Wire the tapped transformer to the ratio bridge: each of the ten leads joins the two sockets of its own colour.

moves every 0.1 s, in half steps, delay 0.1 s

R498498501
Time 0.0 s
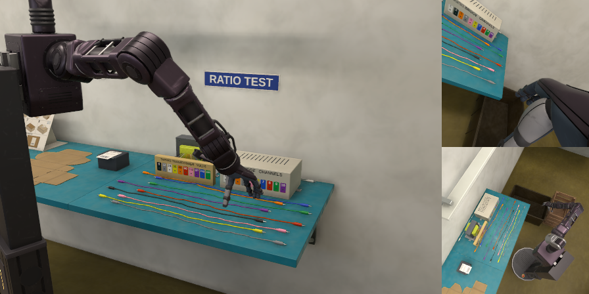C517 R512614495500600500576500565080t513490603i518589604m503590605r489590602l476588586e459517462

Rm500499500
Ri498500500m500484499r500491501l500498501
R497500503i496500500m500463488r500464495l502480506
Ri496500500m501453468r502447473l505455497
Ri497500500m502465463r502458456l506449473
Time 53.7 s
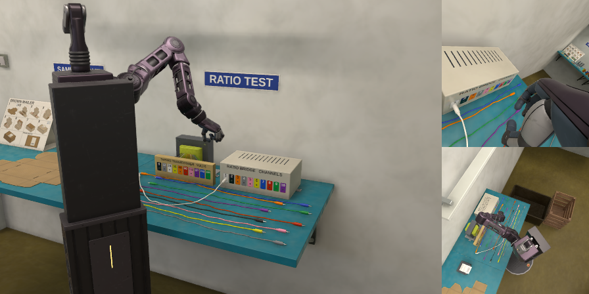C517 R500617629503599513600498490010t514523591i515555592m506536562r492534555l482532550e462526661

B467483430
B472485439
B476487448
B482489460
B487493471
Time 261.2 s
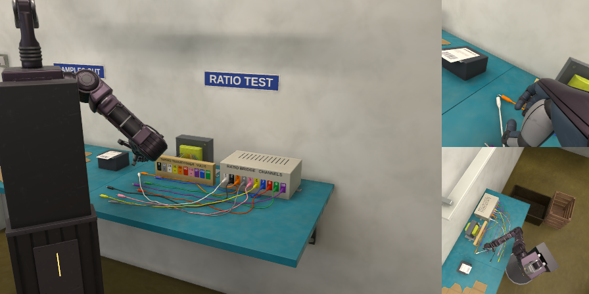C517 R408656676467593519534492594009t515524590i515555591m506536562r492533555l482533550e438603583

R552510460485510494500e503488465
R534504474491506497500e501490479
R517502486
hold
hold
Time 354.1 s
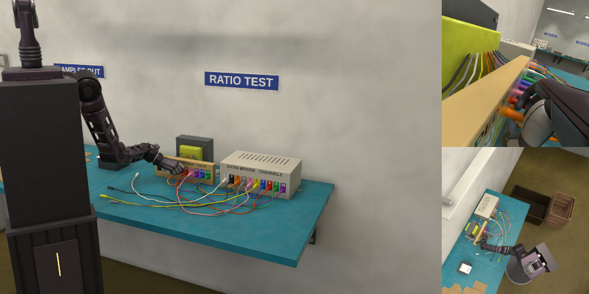C517 R451672692539586534587477457011t514523591i514556591m505537558r492535551l481534545e392623625

R495478491
R486460483500496500500i500499500r500500502l500500501
R474446473499488503500i500497500m500500501r500501502l501499502
R460446462496480506500e487524428
R450458455492470507500
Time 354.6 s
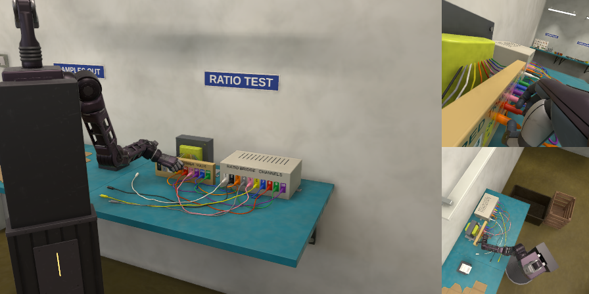C517 R448664688536586535589478461010t514524591i514556591m505537562r492534555l482533549e389627615

R442472456490464508500
R440480457492460507500
R438484459494460508500
R440490457494460508500
R440494457496460506500
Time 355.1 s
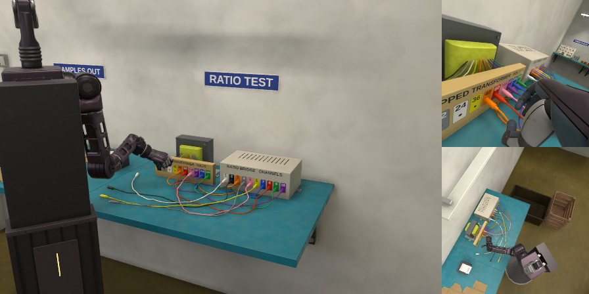C517 R433658678519591537598483491010t514524591i514555591m505537562r492534555l482533550e387630595

R442498456497460505500e518490412
R440498458499460504500e543484412
R440500458498458507500e551478416
R440500458498458507500e553474424
R441500460497460505500e566466432
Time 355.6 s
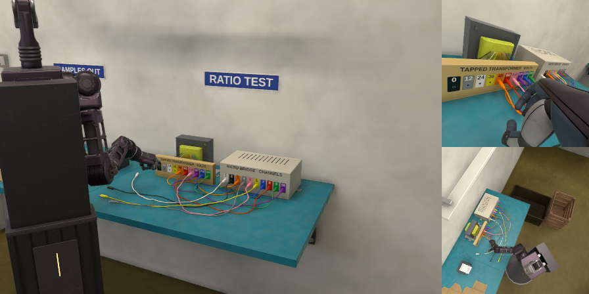C517 R419658667502592539596487525010t514524591i514555591m505537562r492534555l482533550e395626574

R440500458497460505500e584458441
R441500460497460505500e593452455
R441500460496460506500e593450468
R439502461496458506500e576454475
R438504459496458506500e555460476
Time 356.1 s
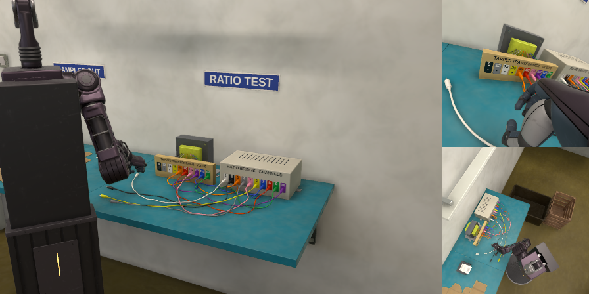C517 R404657657486593534583492556010t514524591i514555591m505537562r492534555l482533550e414615564

R438510459496458506500e538464475
R441518460498460507500e531468479
R441528462498460507500e529472484
R444542463499462509500e524480490
R447554465501462510500e518486496
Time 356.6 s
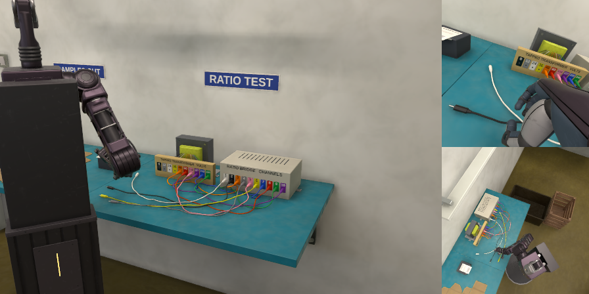C517 R389662647471592525559497580010t514524591i514555591m505537562r492534555l482533550e421608559

R455556471501468510500e511492501
R463546478501476508500e506498504
R477530487500486506500e504500507
Re504500505
R496504499
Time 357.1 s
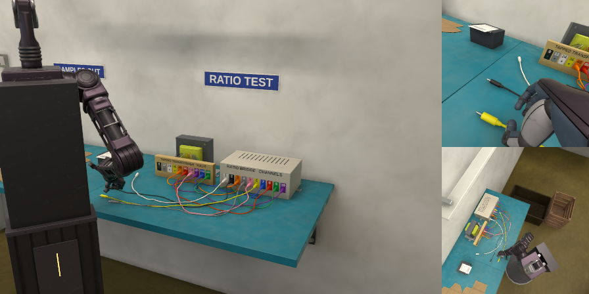C517 R381672641460590518542500591010t514524591i514555591m505537562r492534555l482533550e423607559

hold
hold
R489506506
R480514511500504500500
R470526516500506500500
R466530517500506500500
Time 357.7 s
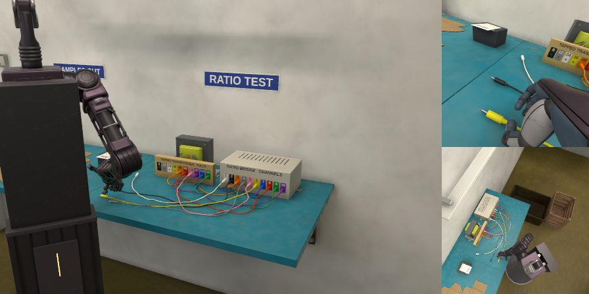C517 R378675642460590519543500590010t514524591i514555591m505537562r492534555l482533550e419611560

R472532511499504498500
R485530505e483516512
R494528502e498508513
R499522503e507504515
R498514501
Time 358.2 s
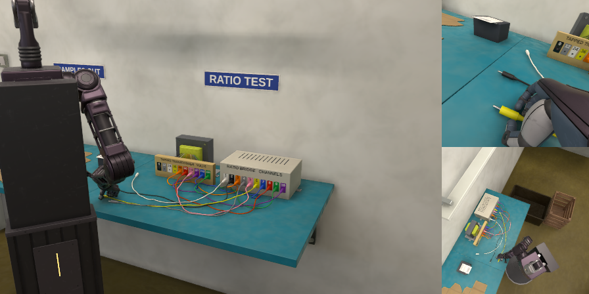C517 R374682644461590520545500589009t514524590i514555591m505537562r492534555l482533550e414615563

hold
Rt500501500i500498500
Rt500505499i501494498m500500498r500500498l500500498
Rt501509497i502490496m500500497
Rt501509497r500500497
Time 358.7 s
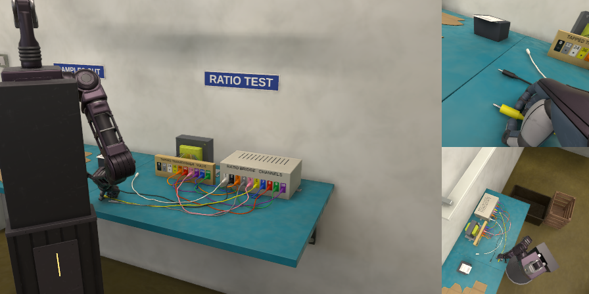C517 R374682644461590520545500589004t515527589i515550589m505537560r492534554l482533549e414615563

Rt500507498i501494498m500500497l501500498
Rr500500498
Rt500506499m500500497r500500498l501500498
R499500503t500507498i501494498r500500498l500500498
Rm500500497r500500498
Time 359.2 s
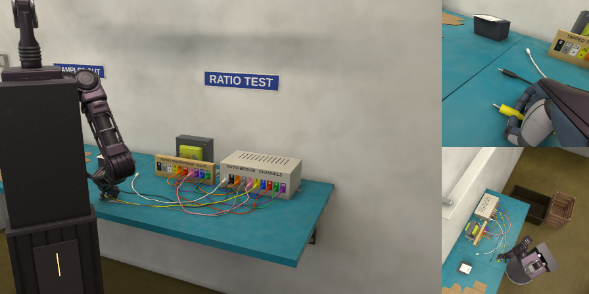C517 R374682644461590520545500589001t515529589i516549590m506537556r492534551l483533546e414615563

R499498503i501493498r500500498l500500498
R499496503t500508497m500500498r500500498l500501498
R500488500500504500500
R503476497500506500500t501505498i501496497m500501499r499501499
R511462496502516499500t500502499i500498498l500501499e502488480
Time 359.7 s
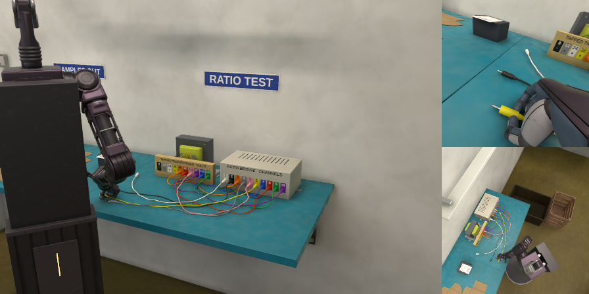C517 R375680644461590520547500588001t515529589i516549591m506537553r492534548l482534543e414614562

R525454498504528499500l500501500e504486480
R540460506506538498500r500501500e505490488
R553476521505542496500t501503499i501496499m500500501e503500501
R563490532505542496500r500501500e503508516
R565494540507542496500e496514520
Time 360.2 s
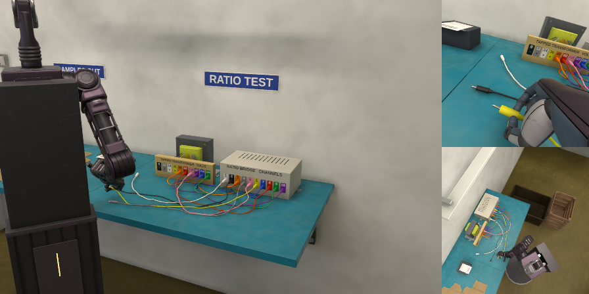C517 R385672647471589534570496571002t515529590i516549591m506538554r492535548l482535543e415613561

R565494540506542494500t500504499e486518521
R565496540504544494500e490520528
R565496538504542494500e495520535
R565496540504542494500e491522539
R565494540503542495500
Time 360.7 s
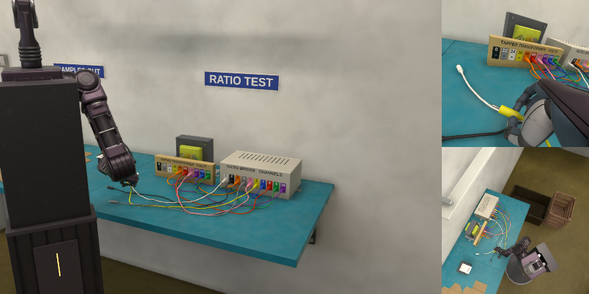C517 R403671657488588545590490542002t515529590i516549591m506538554r492536548l482535543e414617568

R564494540503544495500i500496498
R564496540502542493500
R564496542502542493500t501505498i501495497
R563496545502542493500i501494497m500500499
R560498548502542493500t500507497r500501499
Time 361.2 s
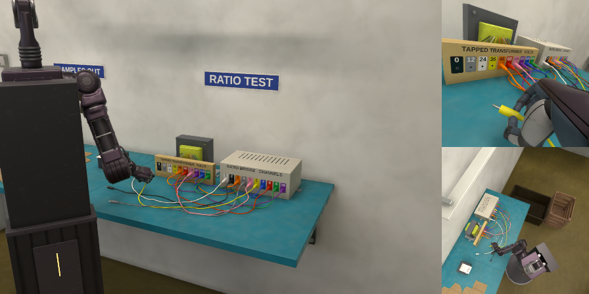C517 R418670666507588548598486512002t515529590i515549591m506538554r492536548l482535543e408623576

R557502551501542491500t500508497i501493496
R555502554499544492500t501509496i502492496l500500499e454520593
R554502556499544492500e440516601
R551504559500542494500e435508611
R545506555500538494500i501491495e447498610
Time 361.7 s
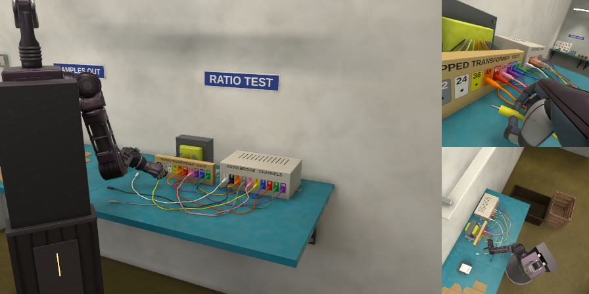C517 R433671679528586541595480476001t515529590i517549591m506538553r492536547l482535543e398628596

R536504545499532496500e460490597
R524502528499520496500e475490567
R511500513499510498500
Rt501507497i499493496
Rt501504498i499495497m500500499
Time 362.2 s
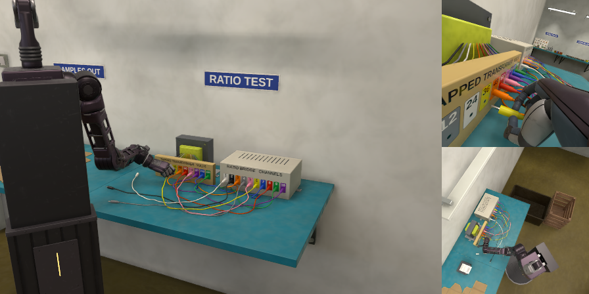C517 R440672687538586534588478458001t515529590i517548591m506538553r492536547l482535543e389626616

Rt501503499i499496498m499500500
Rm500500501l500500501
Rr500499501
R500498500
R502500506
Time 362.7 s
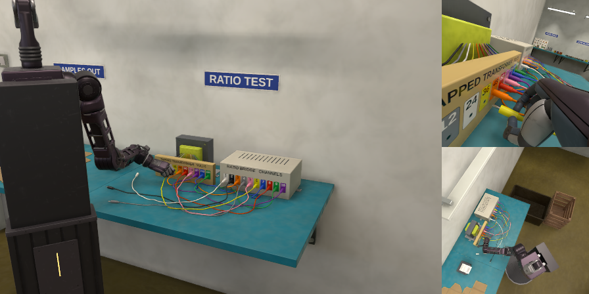C517 R440672687538586535588478458002t515529591i515548591m505538554r492536548l481535543e389626616

R506502511500502500500
R506502513
R506500513
R503498510
R502498508
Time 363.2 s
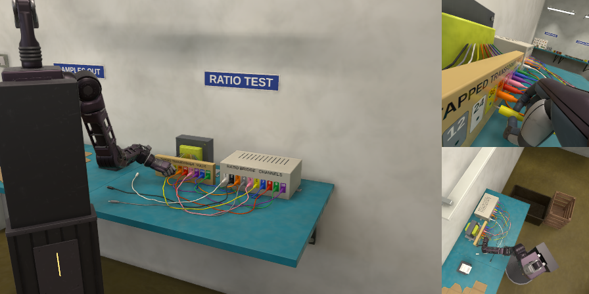C517 R442672689538586534588478458002t515528591i515548591m506538554r492535548l481535543e390625619

R502500506
R502500506
hold
hold
hold
R498498501t501507496i501494496m500500501l501500501
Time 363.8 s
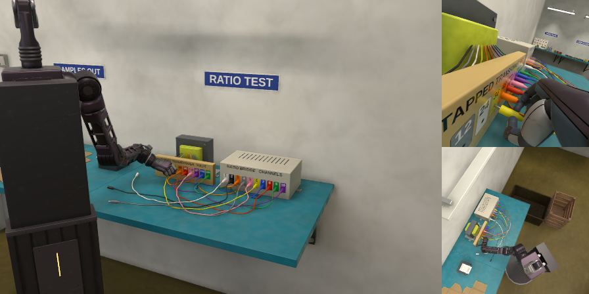C517 R442672690538586534588478458002t515529591i515548591m506538554r492535548l481535543e391625621

R498496501t502512494i502490494
R498494501t502513494i502489494m500500499l501500500
R498494501r500501499l500500499
R499496503t502513494i502487492
R498498507t502515491i500484488
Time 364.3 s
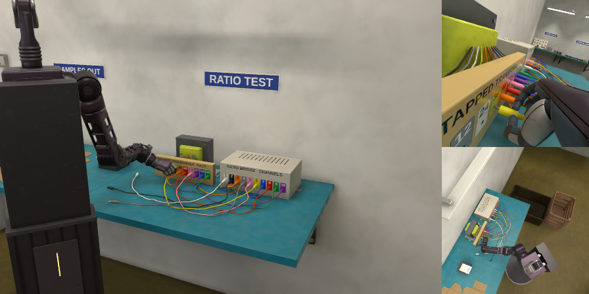C517 R442672690538586534588478458001t515530590i519549592m506538553r492536548l482535543e390625621

R499500509t503518489i501482486
R501498508t503515491i502484488
R503498510t504517490i504482487
R503498510t504520487i504480484
R504498511t504522485i505479482
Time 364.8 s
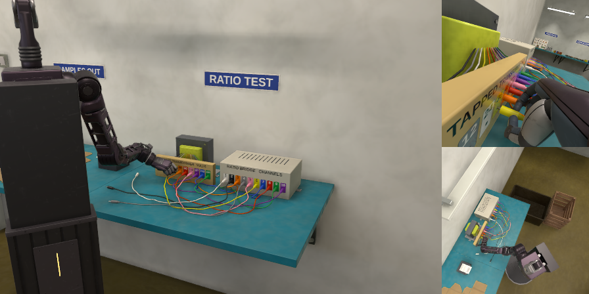C517 R442672692538586534588478458000t515530590i515549592m506538553r492536547l482535543e391624623

R504498513t505524483i506477481e495494516
R507498515i506477480e492494520
R507498515e494494519
R507500517
R506500517
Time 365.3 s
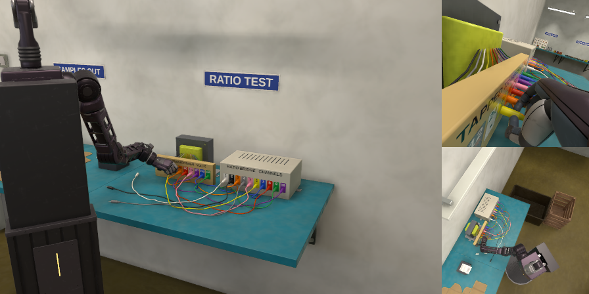C517 R443672693538586534588478457000t514530590i515549592m506538553r492536547l482535543e389623625

R504498518
R502498520
R504496520t505523482i506477481
hold
R507496517
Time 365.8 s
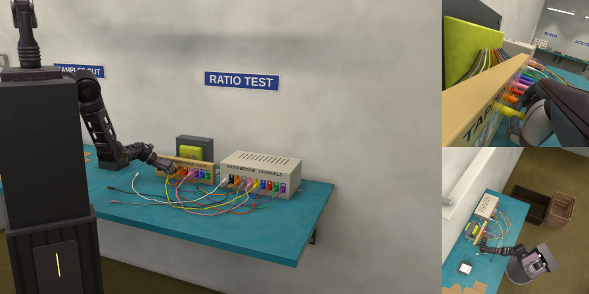C517 R443672694538586534588478457000t513531589i515549592m506538553r492536547l482535543e389623626

hold
R506498511
R503498510
R502498508
hold
hold
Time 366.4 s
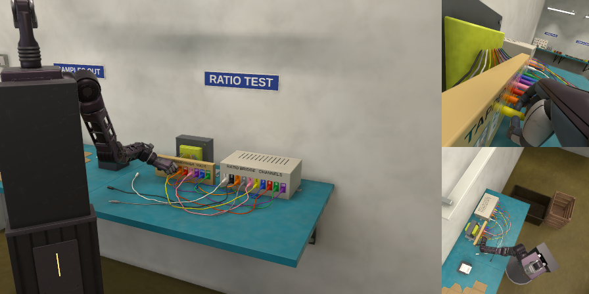C517 R443672694538586534588478457000t512531589i515549592m506538553r492536547l482535543e389623626

Rt505518489i505481487
Rt501507497i501493497
Rt500499500i500501500
Rt500497500i500503500
R502500506t501495500i500505500
Rt502494501i499505500m500499504r500498502l500500501
Rt502495501i499505500m500499506r500499503l500499504
